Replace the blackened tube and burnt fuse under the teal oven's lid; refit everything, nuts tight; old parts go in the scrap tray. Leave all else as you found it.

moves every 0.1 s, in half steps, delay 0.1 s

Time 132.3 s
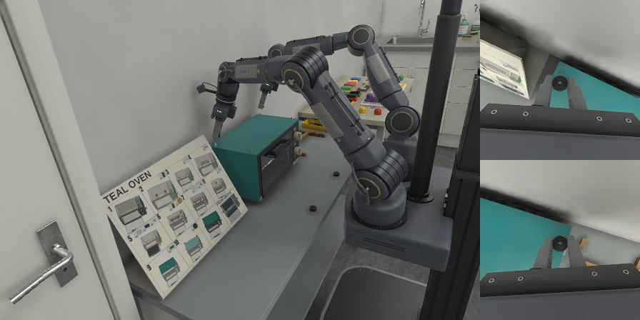C527 R513617596466594506517500598023e609554574 L469617524466594507519500598023e538550460

R503510500 L503514498500500500500
hold
R502500499
L502498499
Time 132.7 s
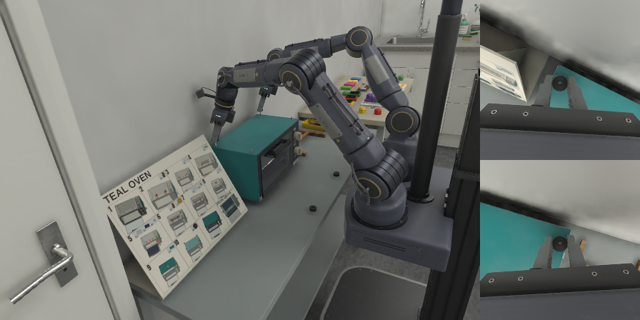C527 R513620597466594506518500598023e608554574 L468620524466594506518500598023e537551461

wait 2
R502500499 L502502499
R502504499 L500504500
R502508499 L499506498
R502508499 L500508497
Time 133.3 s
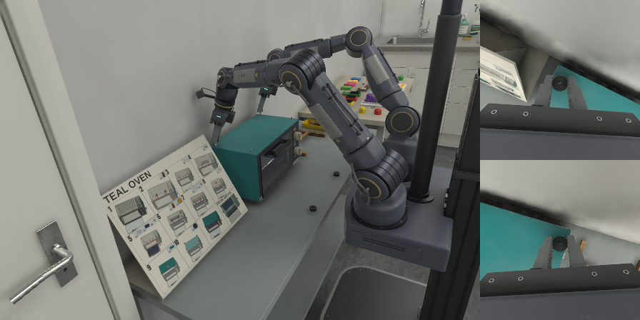C527 R512621597466594506518500598023e608555574 L468621525466594506518500598023e537552461

R502510499 L503510498
R502510499 L502510499
R502506499 L502506499
hold
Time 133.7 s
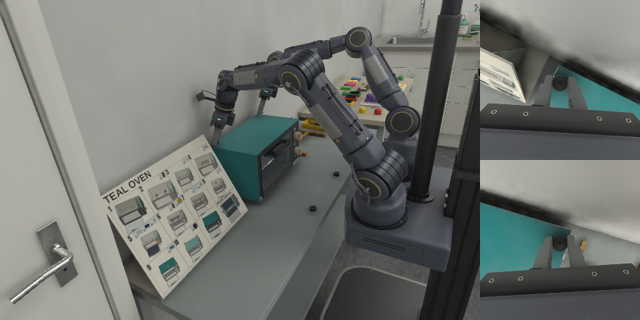C527 R512624597466594506518500598023e608555575 L468623524466594506518500598023e537552461

hold
R502498499500500500500
hold
R502498499500500500510 L502498499500500500510
R502498499500500500507 L502498499500500500506
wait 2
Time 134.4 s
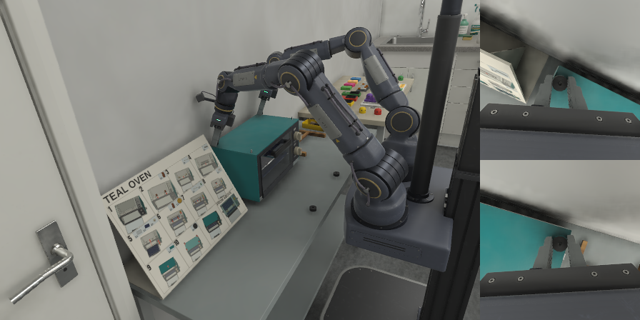C527 R512624597466594506518500598022e608555575 L468624524466594506518500598025e536552461

hold
hold
R501498494 L504498502
R499500488500502500500 L504498509
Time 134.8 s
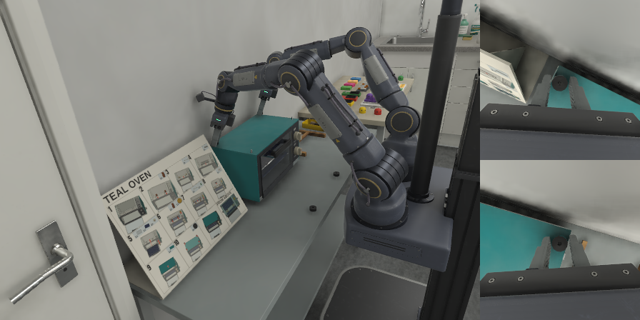C527 R512624597466594506518500598029e608555575 L468623525466594506518500598029e537552461

R508500487 L494500512
R525500487 L478500513
R531500493 L475500506
R521498510 L486500490
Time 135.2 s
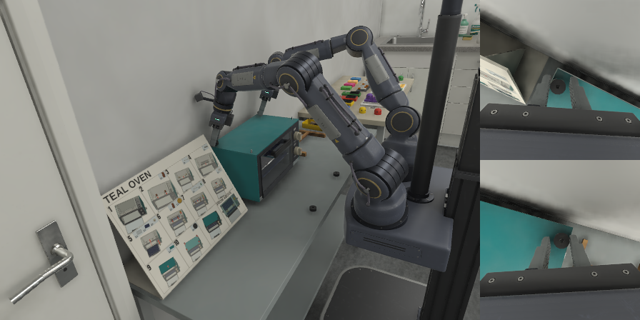C527 R515624595466594507519499598030e611553574 L465623526466594505517501598029e534554464

R492498520 L511500478
R452498519 L549498476
R445500509 L556498490
R468498493 L535498508
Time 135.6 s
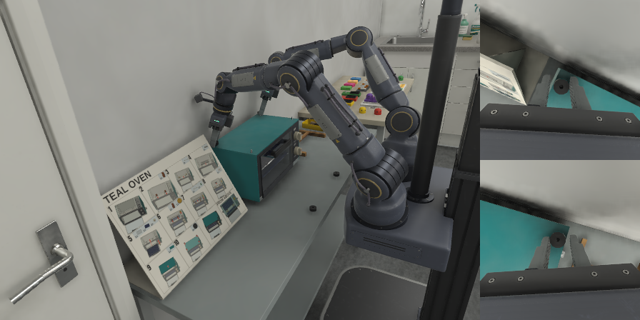C527 R510624598467594505518501598030e604557575 L470624523466594507518499598029e539550459

R508498480 L495498521
R550498477 L453498520
R559498490 L445498509
R536498506 L468498493
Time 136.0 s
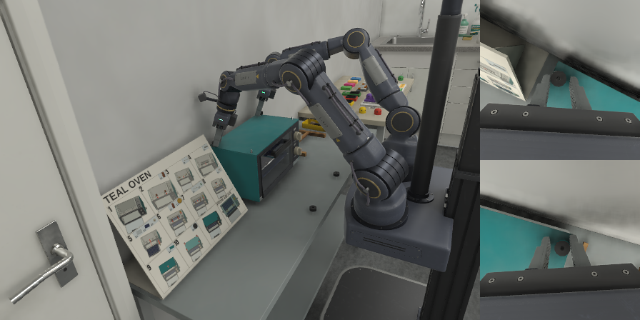C527 R514624596466594507519500598030e610553574 L466624525466594505517501599029e535554464

R497498519 L508498480
R452500519 L548498478
R444500510 L556498490
R468498493 L535498508
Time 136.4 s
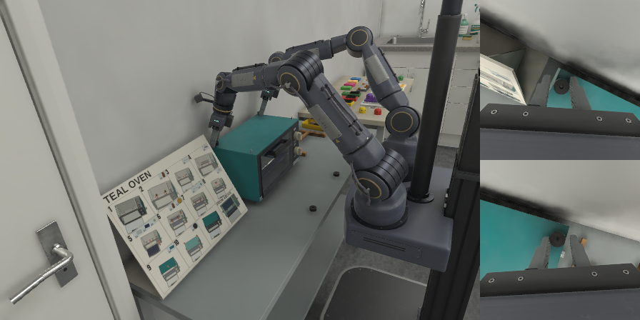C527 R510624598467594505518501598030e604557575 L470624523466594507518499598029e539550459

R507498478 L497498519
R548498478 L455498519
R556498490 L446498511
R536498506 L468498493
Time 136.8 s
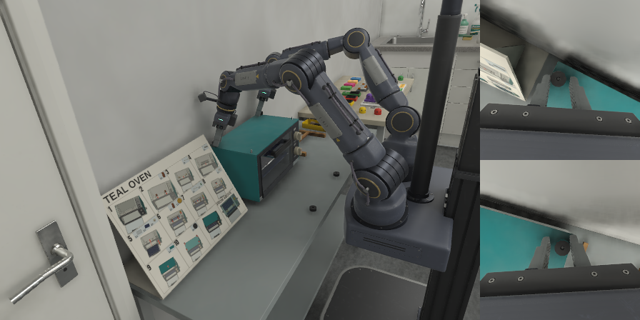C527 R513624596466594507519500598030e608554574 L468624525466594505517501599029e536552463

R497498519 L508498480
R453500520 L548500478
R444500510 L556500490
R467498494 L535498508
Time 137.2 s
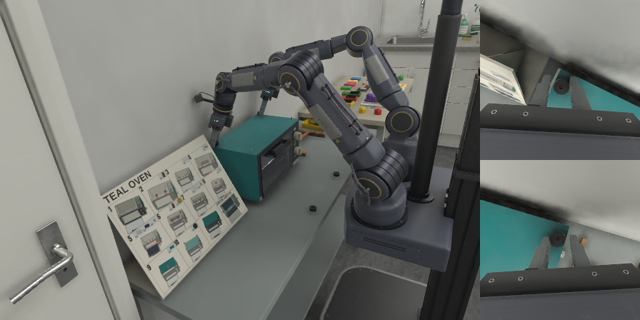C527 R510624598467594505518501598030e604557575 L470624523466594507518499598029e539550459

R507498478 L497498519
R547498477e545476498 L456498521
R558498492 L446500511
R536498506 L469498495
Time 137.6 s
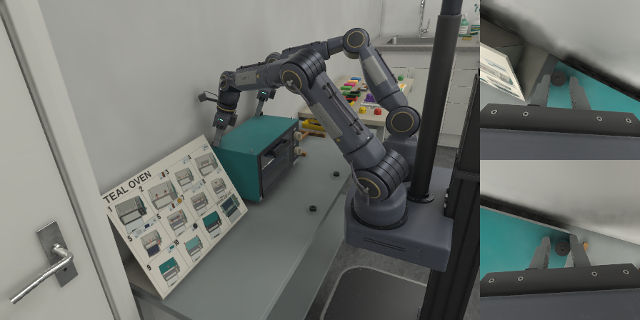C527 R514624596466594507519499598030e610554574 L466624525466594505517501599030e535554464

R497498519 L508498480
R457500518 L546498478e519476467
R446500511 L554500489
R468500493 L533498506
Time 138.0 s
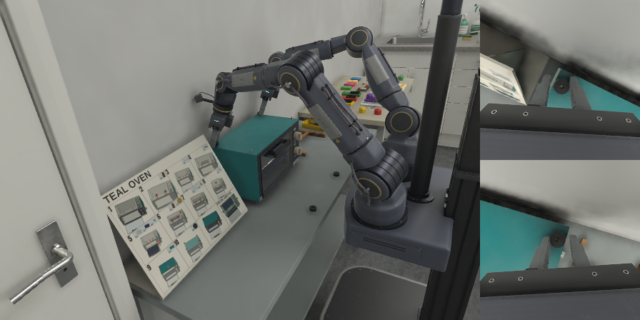C527 R511624598467594505518501598030e604557575 L470624523466594507518499598030e538550459

R506498481 L498498518
R545498481 L459500519
R549498490 L451500510
R531498505 L474498494
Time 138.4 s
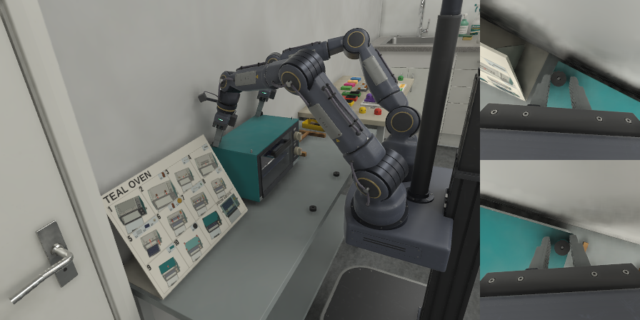C527 R514624596466594507519499598030e610554574 L467624525466594505517501599030e535554463

R498498518 L503498483
R464498518 L538498481
R456498507 L548500491
R473498492 L532500507
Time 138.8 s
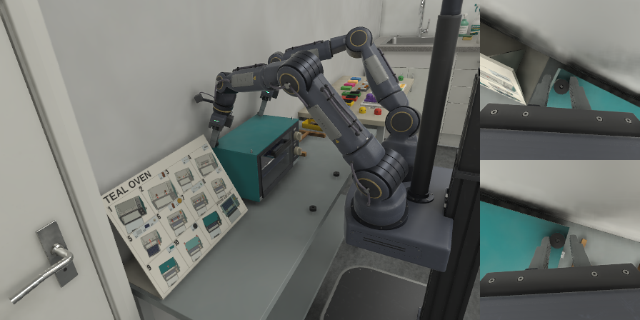C527 R512624598467594505518501598031e607556575 L468624524466594507518500598029e537552460

R503500481 L498498518
R538498481 L464498518
R548498491 L454498508
R531498505 L468500493
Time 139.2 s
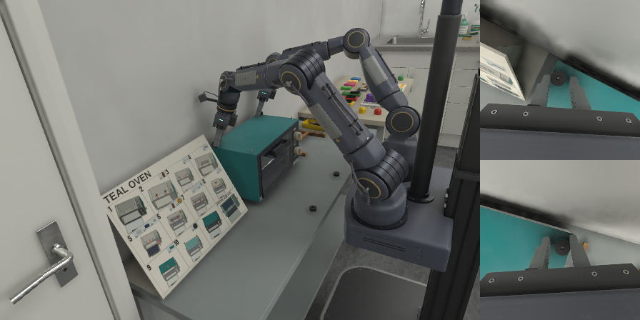C527 R514624596466594507519499598030e610554574 L467624525467594505517501599030e535554463

R498498518 L502500482
R464498518 L540498480
R454498508 L549498493
R471500493 L532498507
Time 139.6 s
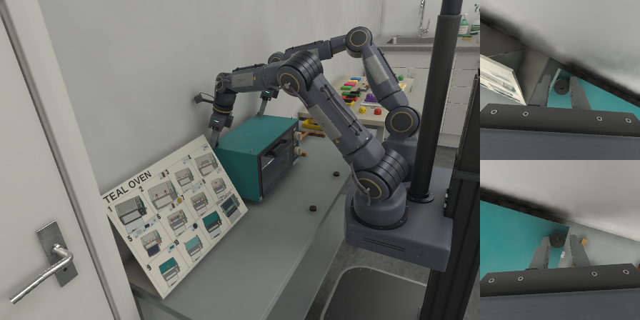C527 R513624598467594505518501598031e607556575 L468624524466594507518499598030e537552460

R497500482 L504498517
R520498486 L484500511
R524498493 L479498508
R516498499 L486498500
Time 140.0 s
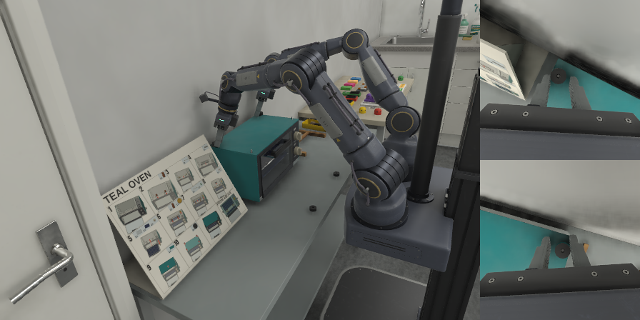C527 R510625596466594507519500598030e605556574 L470624525466594505517501599030e537552461

R510498503 L494498495
hold
R503498500
hold
